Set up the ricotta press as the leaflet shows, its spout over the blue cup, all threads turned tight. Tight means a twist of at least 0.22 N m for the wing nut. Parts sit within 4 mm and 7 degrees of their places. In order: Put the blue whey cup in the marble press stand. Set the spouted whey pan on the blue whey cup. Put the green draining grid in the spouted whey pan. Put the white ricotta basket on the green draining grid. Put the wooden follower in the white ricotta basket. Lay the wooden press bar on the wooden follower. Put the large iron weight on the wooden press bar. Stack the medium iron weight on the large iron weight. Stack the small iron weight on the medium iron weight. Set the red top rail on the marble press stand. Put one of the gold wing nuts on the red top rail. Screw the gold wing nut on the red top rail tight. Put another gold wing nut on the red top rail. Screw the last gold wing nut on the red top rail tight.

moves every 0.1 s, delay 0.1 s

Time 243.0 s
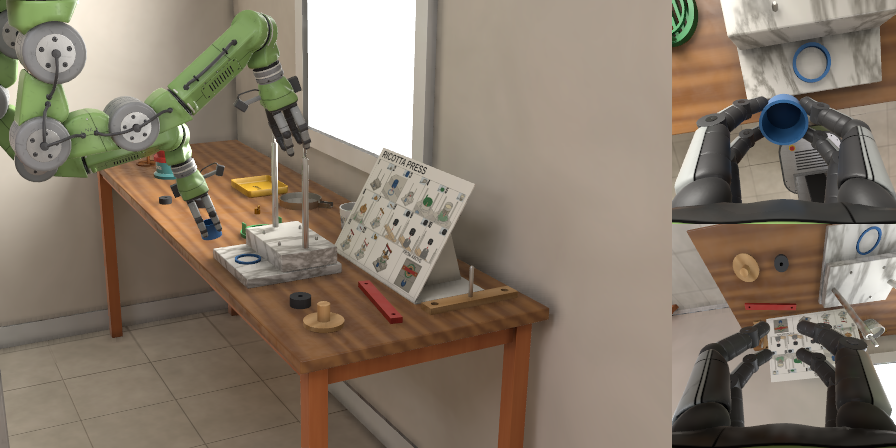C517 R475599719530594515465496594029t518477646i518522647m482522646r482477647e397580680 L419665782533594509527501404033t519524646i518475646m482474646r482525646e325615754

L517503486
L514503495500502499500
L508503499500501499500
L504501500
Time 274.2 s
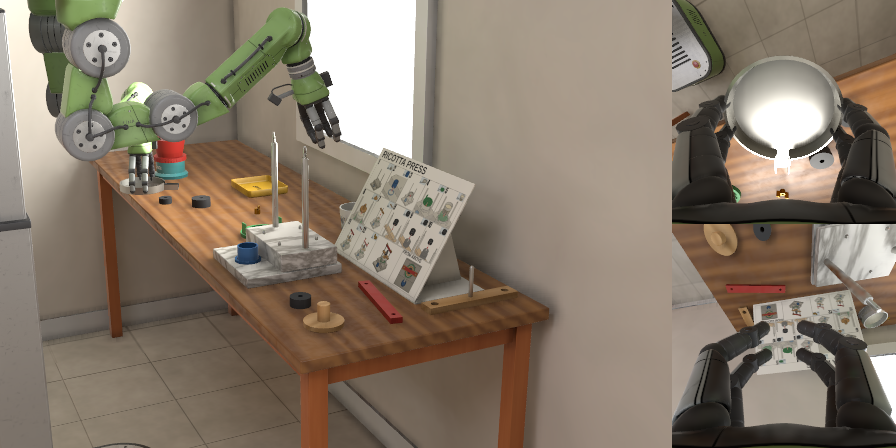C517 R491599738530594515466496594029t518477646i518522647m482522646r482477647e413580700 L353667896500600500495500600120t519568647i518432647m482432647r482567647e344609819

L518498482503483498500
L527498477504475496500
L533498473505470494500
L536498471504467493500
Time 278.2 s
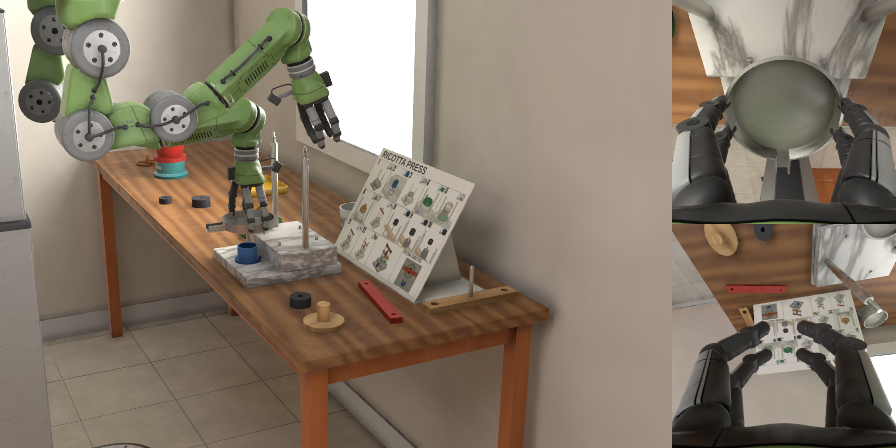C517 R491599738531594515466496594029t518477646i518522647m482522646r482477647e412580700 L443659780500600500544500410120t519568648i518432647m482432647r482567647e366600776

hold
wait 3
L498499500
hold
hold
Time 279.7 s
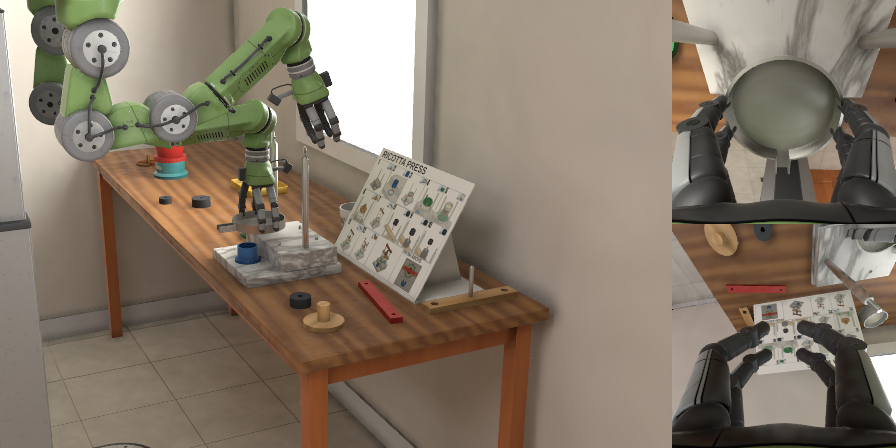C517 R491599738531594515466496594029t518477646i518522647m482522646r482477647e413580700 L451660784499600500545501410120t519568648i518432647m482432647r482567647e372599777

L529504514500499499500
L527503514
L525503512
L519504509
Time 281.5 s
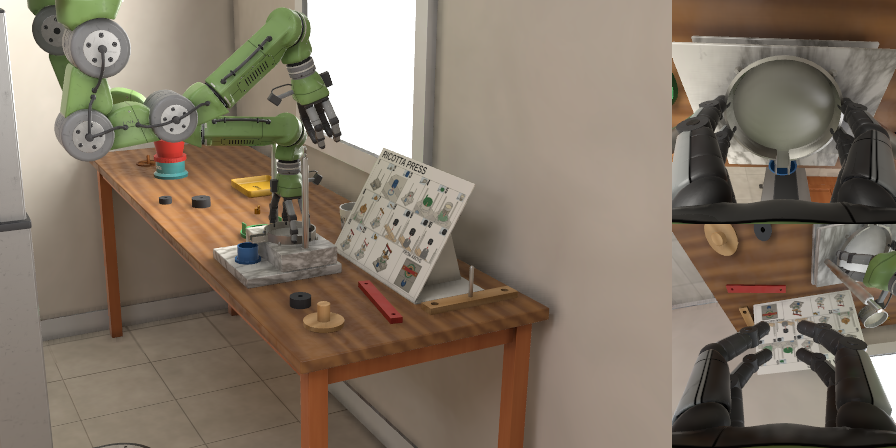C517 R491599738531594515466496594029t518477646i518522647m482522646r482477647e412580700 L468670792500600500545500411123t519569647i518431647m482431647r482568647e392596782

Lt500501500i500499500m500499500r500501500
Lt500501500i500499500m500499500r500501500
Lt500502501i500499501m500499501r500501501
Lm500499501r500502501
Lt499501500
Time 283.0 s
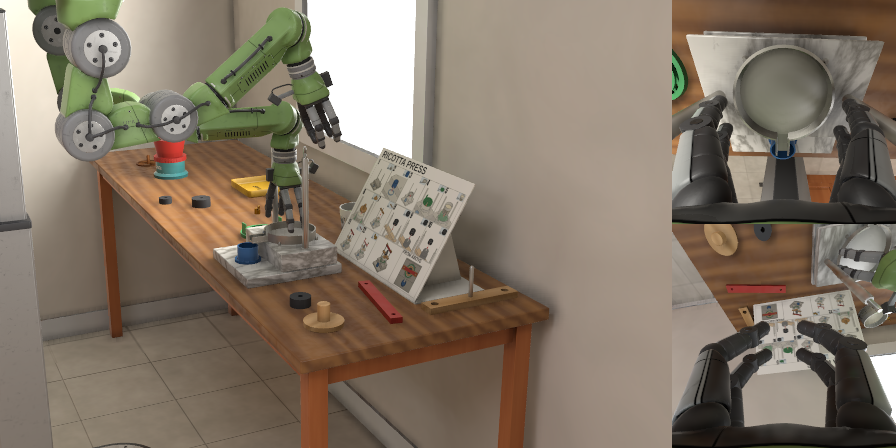C517 R491599738530594515466496594029t518477646i518522647m482522646r482477647e412580700 L464662791500600500545500411126t518574647i518428647m482427648r482572647e388594781

L463497482t500500499m500499499
L460496481m500499500r500499500
L458497482500503500500r500499500
L460496484500505499500
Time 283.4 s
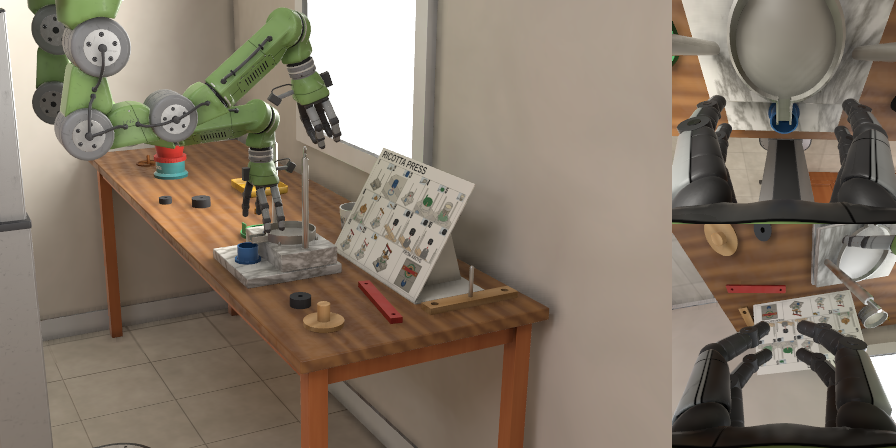C517 R491599738530594515466496594029t518477646i518522647m482522646r482477647e412580700 L449660783501600501545500411126t518573646i518427647m482426647r482573647e374599777

L466495490500508498500m500501500r500501500
L472495496500511496500
L477494501501514495500
L480494506501516495500
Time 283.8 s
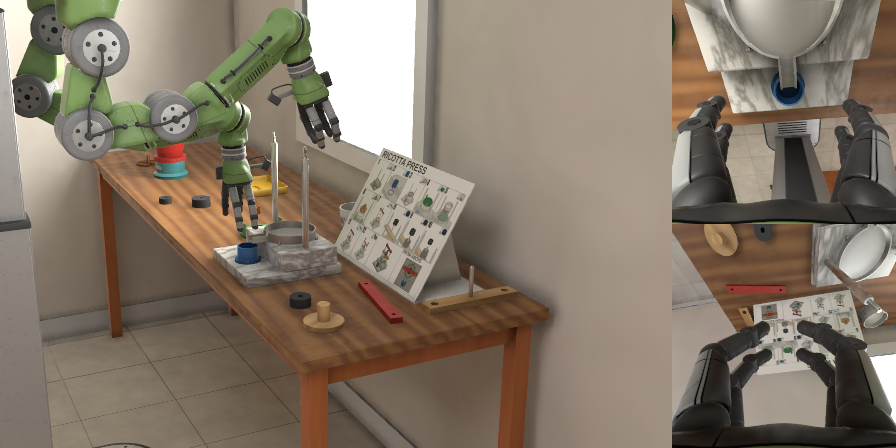C517 R491599738530594515466496594029t518477646i518522647m482522646r482477647e413580700 L436658780507600501533499406126t518574646i518427647m482427647r482573647e357602775

L483493513502517495500
L484495519503518496500
L485496525504518497500
L486497531505518498500
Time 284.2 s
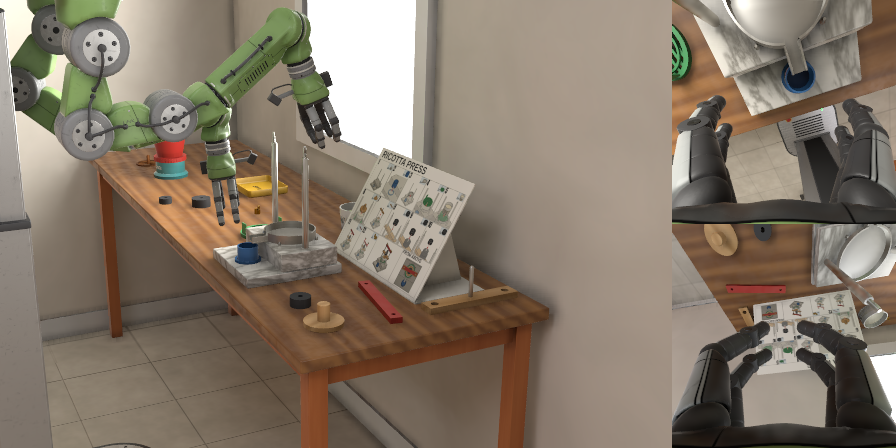C517 R491599738530594515466496594029t518477646i518522647m482522646r482477647e413580700 L430655786514599501508500400126t518574646i518427647m482427647r482573647e346604775

L486498538505518499500
L487499542505518500500
L490500545506518501500
L493501546506518502500e510507507
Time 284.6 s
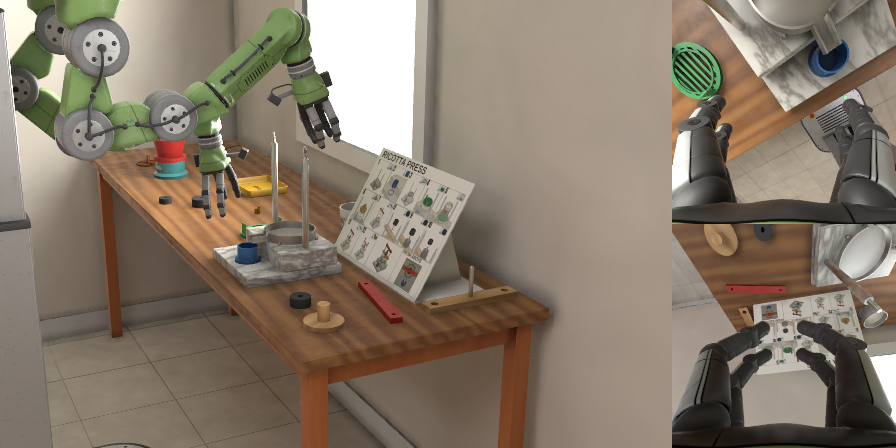C517 R491599738530594515466496594029t518477646i518522647m482522646r482477647e413580700 L425655802516599504482507402126t518574646i518427647m482427647r482573647e342606775

Re501501501 L498503544505518503500e517507511
L504504542504517503500e523504515
Re501499500 L510506539503517504500e527502518
L514509536502518505500
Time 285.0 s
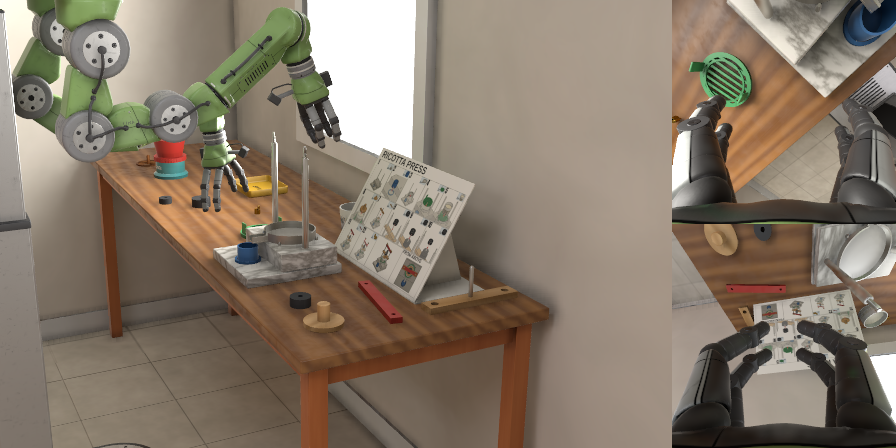C517 R491599738531594515466496594029t518477646i518522647m482522646r482477647e413580700 L425657821513599505457511410126t518574646i518427647m482427647r482573647e349608779

L519509533502518505500
L522510531501518505500
L526511529500518505500
L528512527499518504500
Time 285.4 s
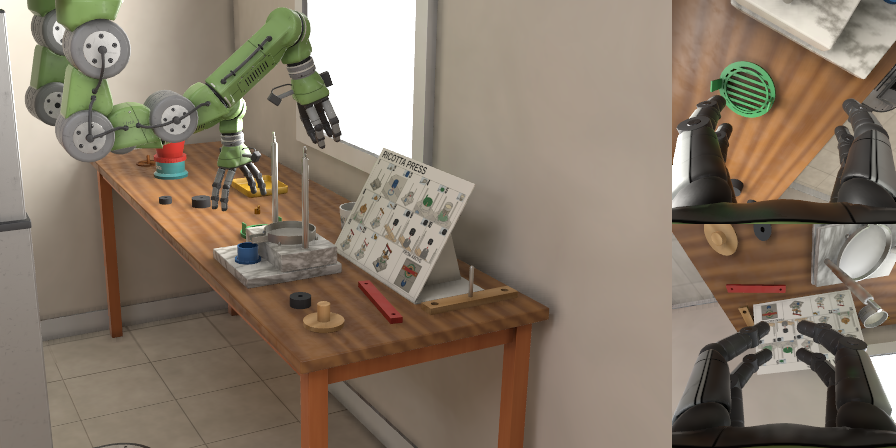C517 R491599738531594515466496594029t518477646i518522647m482522646r482477647e413580700 L433661834507600503435507425126t518574646i518427647m482427647r482573647e362607789

L527512524499516504500
L525511520499514504500
L520508514499511503500
L513504508500507501500
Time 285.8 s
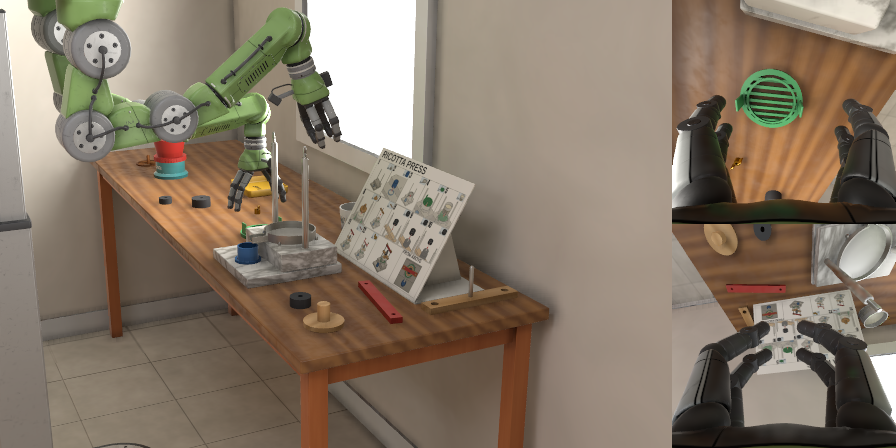C517 R491599738531594515466496594029t518477646i518522647m482522646r482477647e413580700 L444666844500600500419500441126t518574646i518427647m482427647r482573647e378602800

L507502503
L502500500501502500500
hold
L500499499500500499500
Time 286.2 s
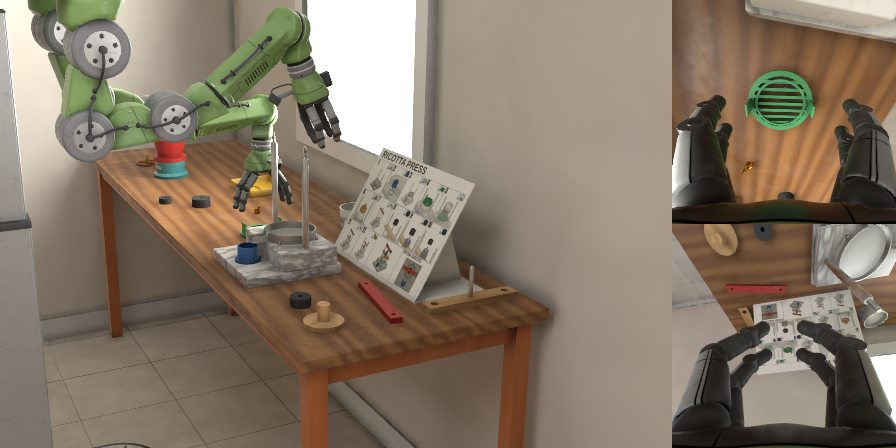C517 R491599738531594515466496594029t518477646i518522647m482522646r482477647e412580700 L446667846499600500416499445126t518574646i518427647m482427647r482573647e382600803

hold
hold
L500507500
L501515500
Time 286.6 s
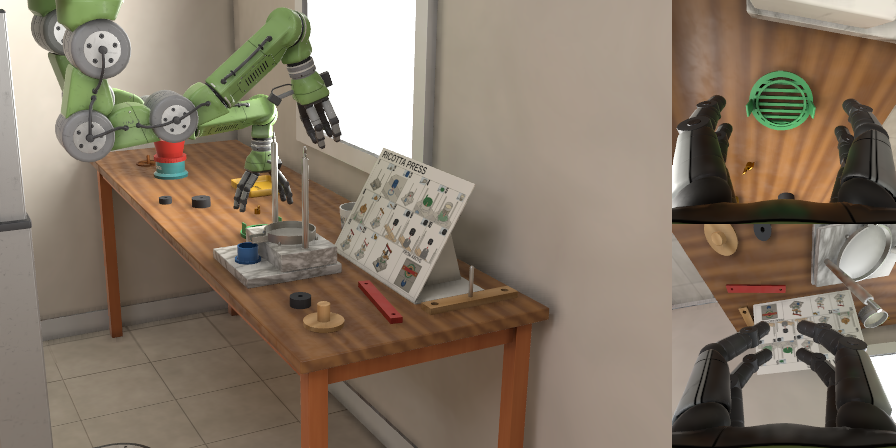C517 R491599738531594515466496594029t518477646i518522647m482522646r482477647e413580700 L447668846500600500417500445126t518574646i518427647m482427647r482573647e382600803

L501522501
L501524501
L501523501
L500519500
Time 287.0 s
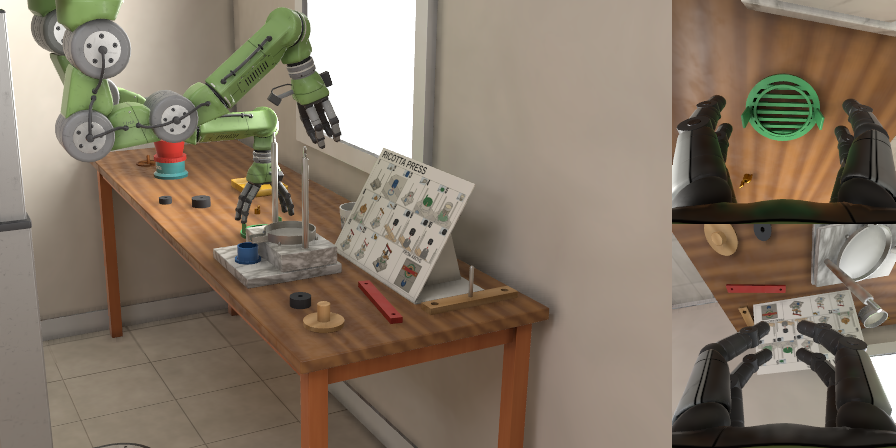C517 R491599738531594515466496594029t518477646i518522647m482522646r482477647e413580700 L447677847500600499417499445126t518574646i518427647m482427647r482573647e384601805

L499514500
L499510499
L499505499
hold
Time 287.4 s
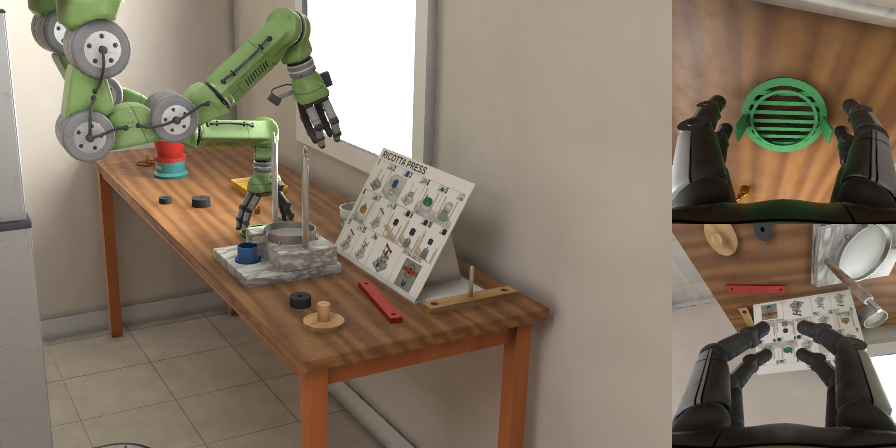C517 R491599738531594515466496594029t518477646i518522647m482522646r482477647e412580700 L448683847500600499417499445126t518574646i518427647m482427647r482573647e385602805

hold
Lt500496501i500503500m500502500r500498500
Lt500491501i500508500m500508500r500492500
Lt500488500i500512500m500511500r500489500
Lt500490499i500510499m500510499r500489499
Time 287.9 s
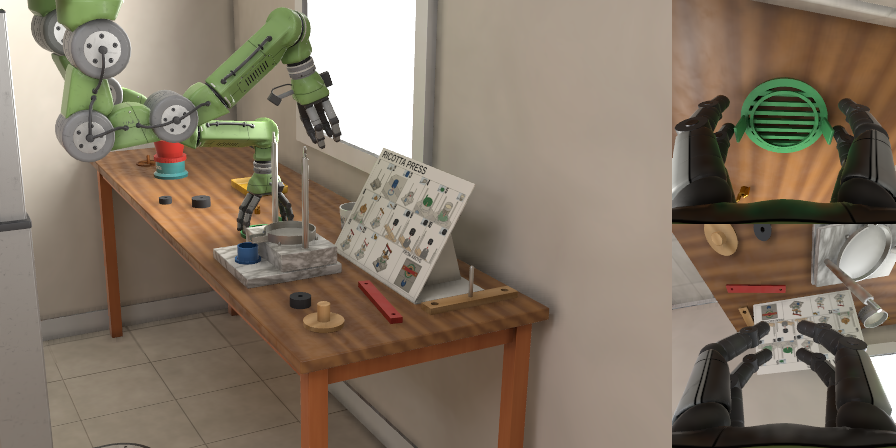C517 R491599738531594515466496594029t518477646i518522647m482522646r482477647e413580700 L448683847500600500417500445118t518567647i518433647m482433647r482568647e385602805

Lt500501501i500502501m500501501r500498501
Lt500501502i500505502m500507503r500493503
Lt500495502i500512503m500515504r500486504
Lt500491501i500515502m500518503r500483503
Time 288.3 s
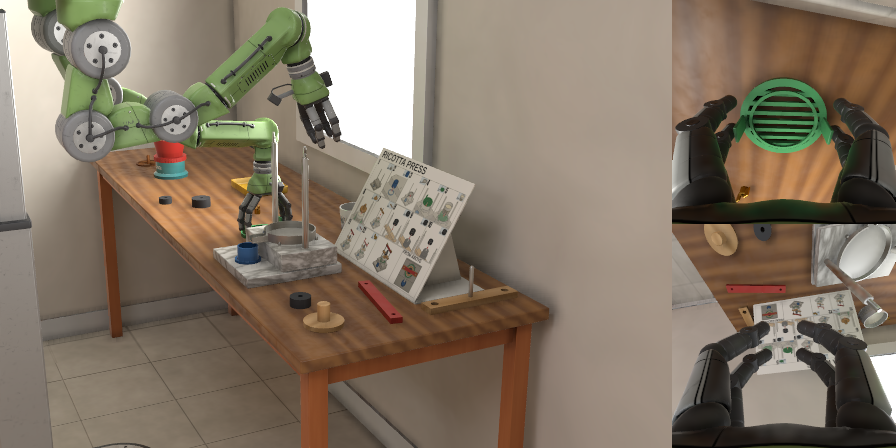C517 R491599738531594515466496594029t518477646i518522647m482522646r482477647e413580700 L448683847500600500417500445106t518563648i518441648m482436648r482564648e385602805

Lt500493501
Li500505501
hold
hold
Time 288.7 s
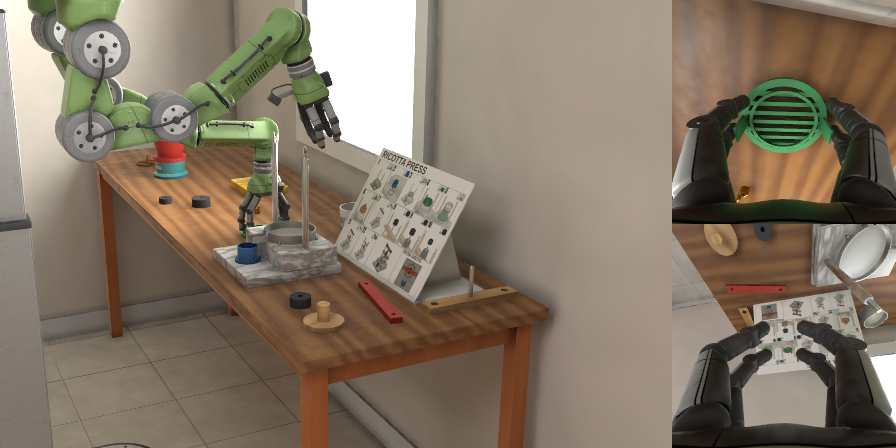C517 R491599738531594515466496594029t518477646i518522647m482522646r482477647e413580700 L448683847500600500417500445085t518555650i518453650m482437648r482564648e385602805

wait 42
L499498499
L499491499
L499482499
L497476498501499499500
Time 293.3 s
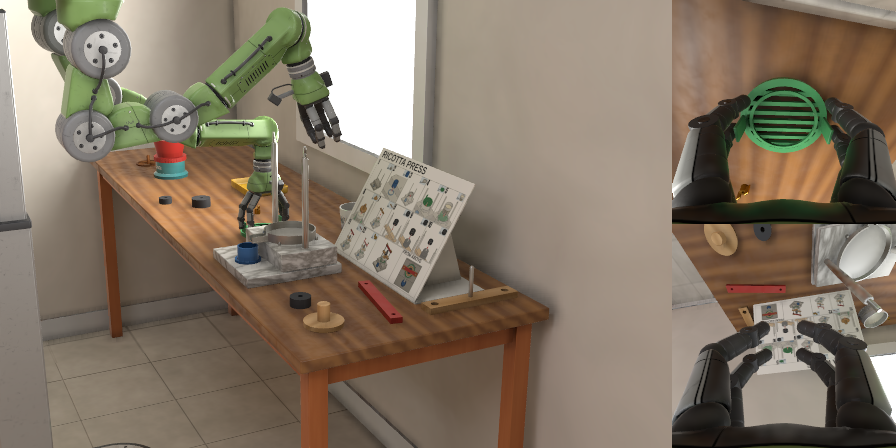C517 R491599738531594515466496594029t518477646i518522647m482522646r482477647e413580700 L448681847500600500417500445085t518554650i518454650m482437648r482564648e385602805

L495475496501497499500
L491479492501494498500
L487482488501491497500
L480486483502488496500
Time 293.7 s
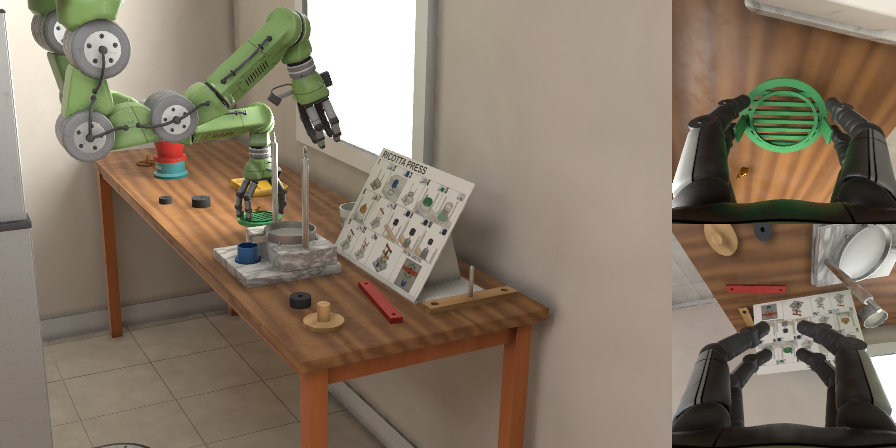C517 R491599738530594515466496594029t518477646i518522647m482522646r482477647e412580700 L445672845503600501420503440085t518554650i518454650m482437648r482564648e380602802

L477486480502485495500
L475486477501483495500e467513477
L477485476501482494500e468511477
L479486475500482495500e470509478
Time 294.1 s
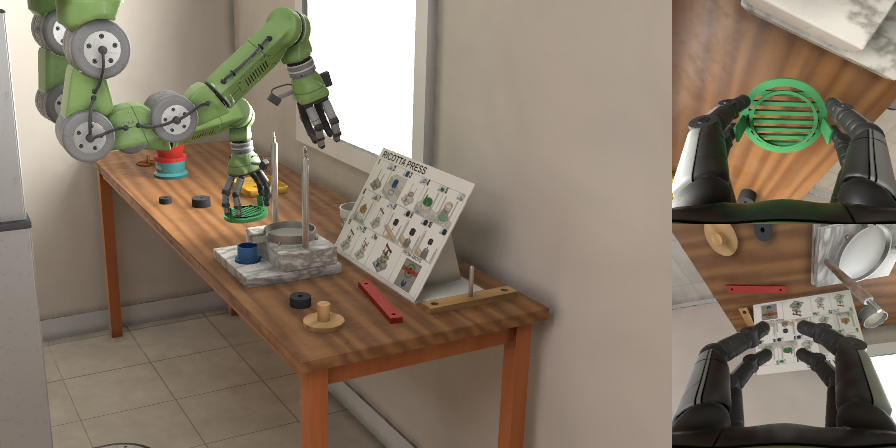C517 R491599738530594515466496594029t518477646i518522647m482522646r482477647e413580700 L436666837510599505435510424085t518554650i518454650m482437648r482564648e367607793

L481487474499482495500e473504480
L484488472498482496500
L488488469498482496500
L491488467497482497500
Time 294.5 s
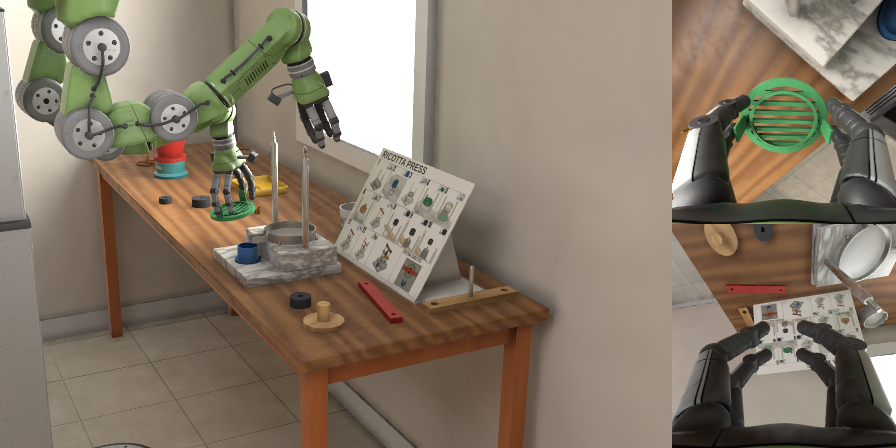C517 R491599738530594515466496594029t518477646i518522647m482522646r482477647e412580700 L429660826515598508458514410085t518554650i518454650m482437648r482564648e355610784

L493488466496482497500
L496488465495482498500
L499489464494482499500
L502489465494482499500
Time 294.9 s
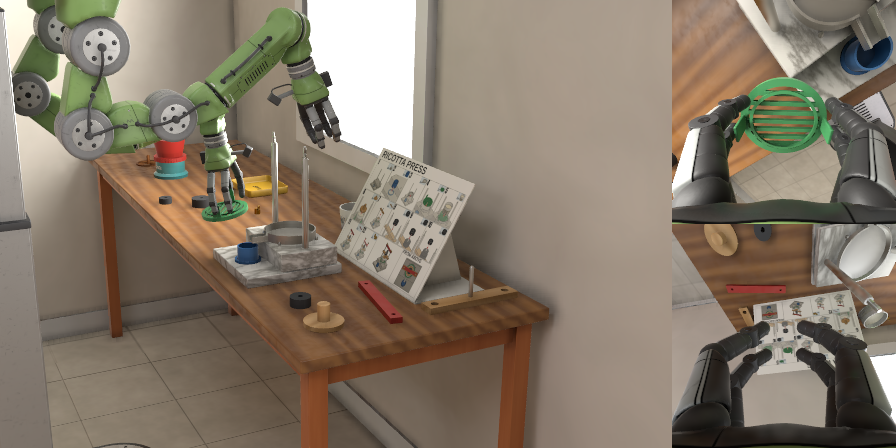C517 R491599738530594515466496594029t518477646i518522647m482522646r482477647e413580700 L427655811517598507483510402085t518554650i518454650m482437648r482564648e347608778

L504490466494482500500
L507491466495482502500
L511493467495482503500
L515494469495482504500
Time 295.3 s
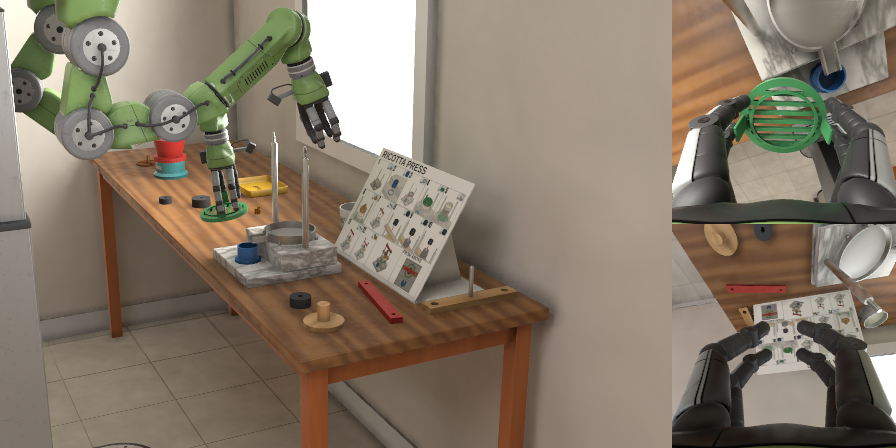C517 R491599738531594515466496594029t518477646i518522647m482522646r482477647e413580700 L430652797515599505509503400085t518554650i518454650m482437648r482564648e346605776

L519496471495483505500
L523498475496483506500
L526500478497484507500
L528502485497487506500
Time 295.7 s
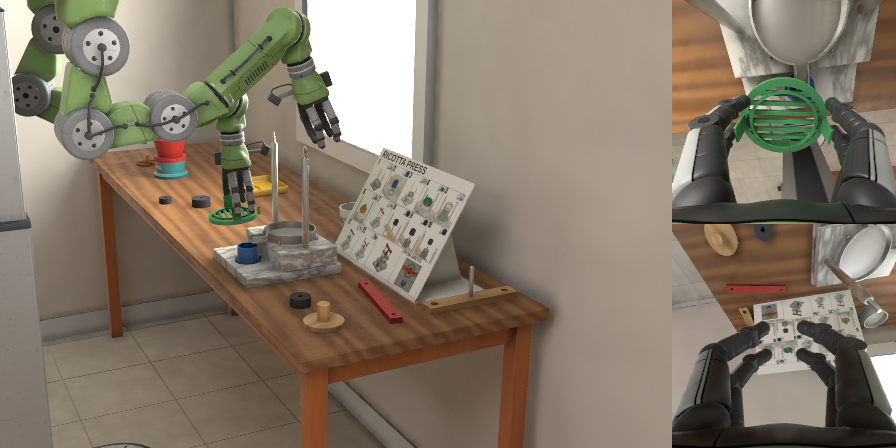C517 R491599738531594515466496594029t518477646i518522647m482522646r482477647e413580700 L438651786506600502534500406085t518554650i518454650m482437648r482564648e357600776

L527504491498490504500
L522505498499494502500
L515504502
L508502504
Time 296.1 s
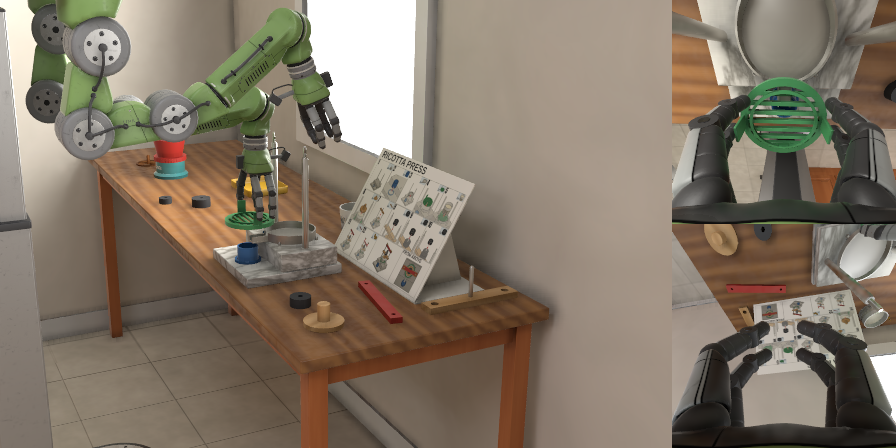C517 R491599738531594515466496594029t518477646i518522647m482522646r482477647e412580700 L449653783499600500545500411085t518554650i518454650m482437648r482564648e371595777

L502501502
L500500501
hold
hold
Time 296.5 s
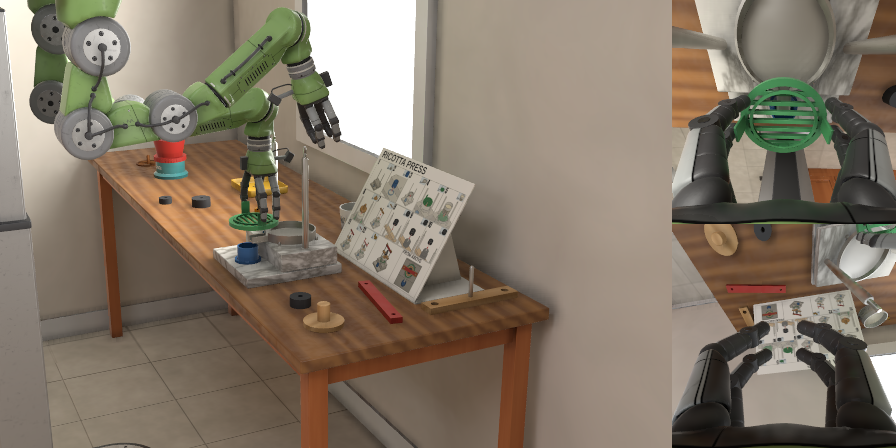C517 R491599738531594515466496594029t518477646i518522647m482522646r482477647e412580700 L450653783500600500545500411085t518554650i518454650m482437648r482564648e374595777

hold
hold
L508500504
L517501509
L525503513e527497507
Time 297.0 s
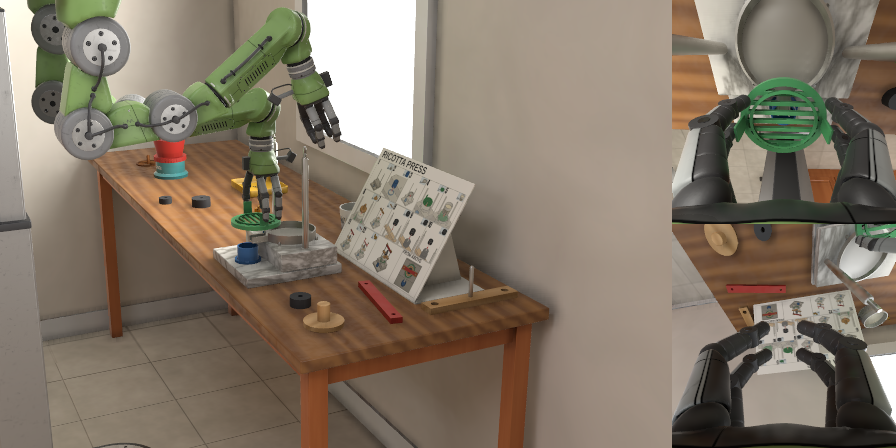C517 R491599738531594515466496594029t518477646i518522647m482522646r482477647e412580700 L453654785500600500545500411085t518554650i518454650m482437648r482564648e375595777

Re502501501 L528504515e530497508
L530503516
L530501515500499499500
L524503512
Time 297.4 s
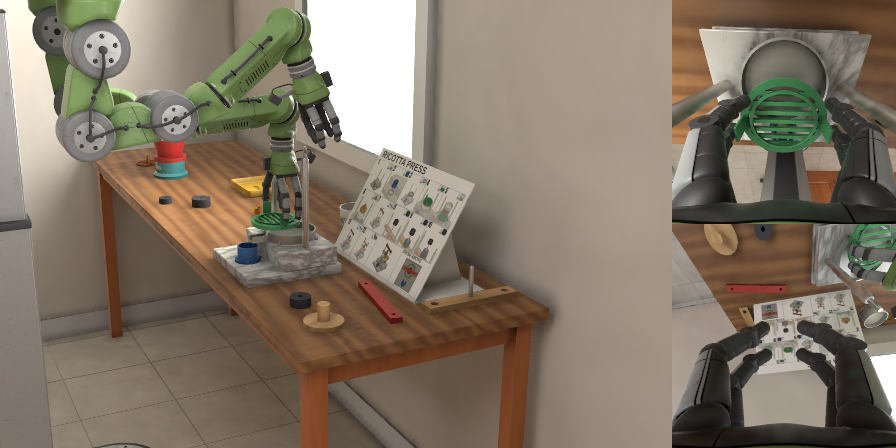C517 R491599738531594515466496594029t518477646i518522647m482522646r482477647e413580700 L465656791499600500545500411085t518554650i518454650m482437648r482564648e387593780

L518505510
L510508506
L504510503
L500510500
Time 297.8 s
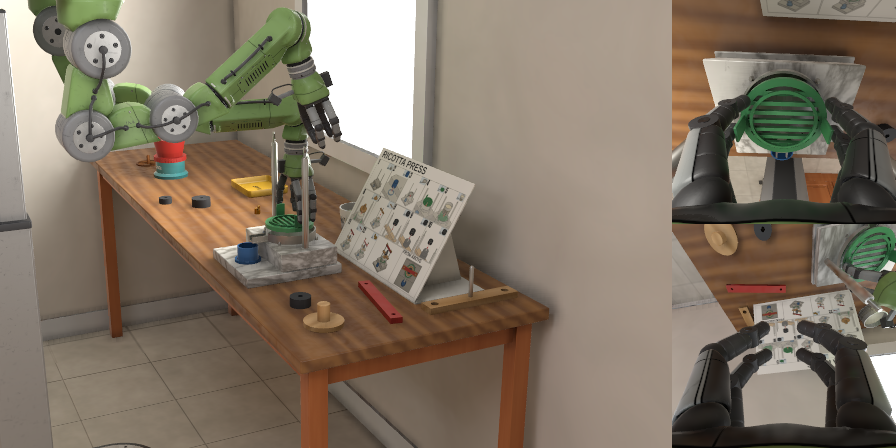C517 R491599738531594515466496594029t518477646i518522647m482522646r482477647e412580700 L472658794499600500546500411085t518554650i518454650m482437648r482564648e396590783

L499509500
L499508500
L500507500
L499506499
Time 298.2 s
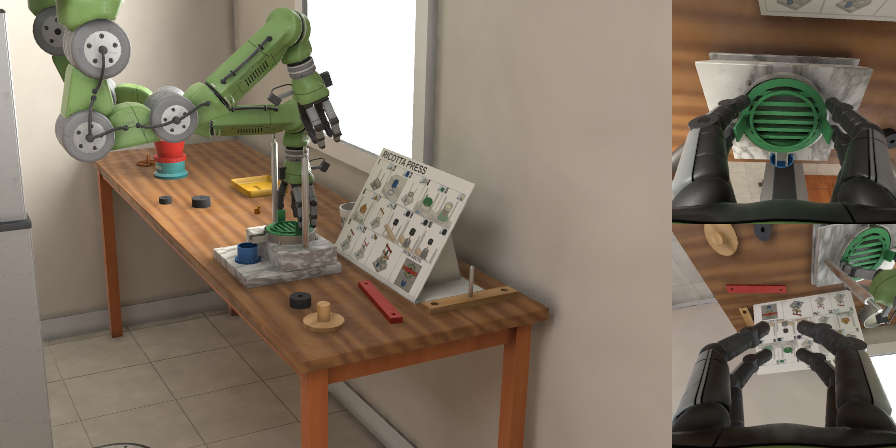C517 R491599738531594515466496594029t518477646i518522647m482522646r482477647e412580700 L472663794500600500546500411085t518554650i518454650m482437648r482564648e396591783

L499506499
hold
hold
hold
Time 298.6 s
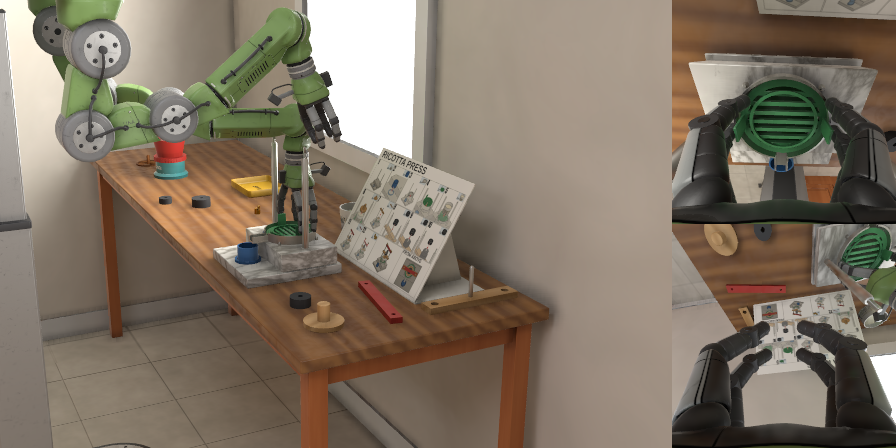C517 R491599738531594515466496594029t518477646i518522647m482522646r482477647e412580700 L472665794500600500546500411085t518554650i518454650m482437648r482564648e396592783

Lt500501500
Lt500505500i500493500m500510503r500490503
Lt500512499i500481499m500498501r500502501
Lt500515498i500475497m500491499r500509499
Lt500513497i500480496m500490498r500510498
L499500500t500508498
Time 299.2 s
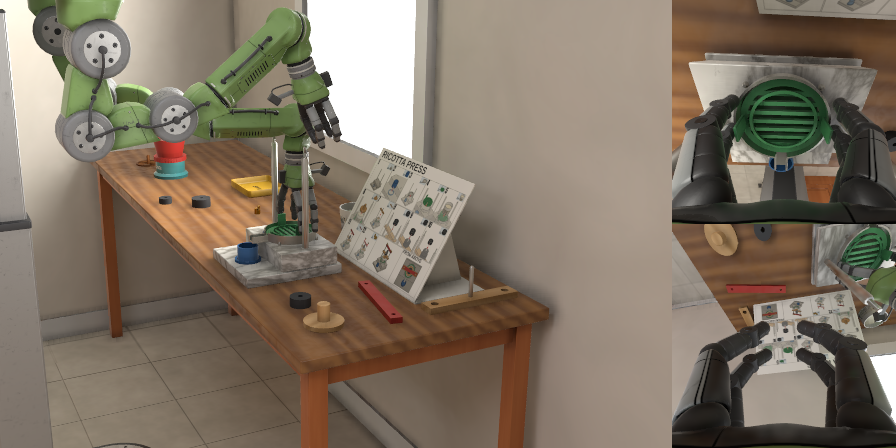C517 R491599738531594515466496594029t518477646i518522647m482522646r482477647e412580700 L472665794500600500546500411113t518566649i518437650m482433648r482567648e396592783

Lm500497499
hold
hold
hold
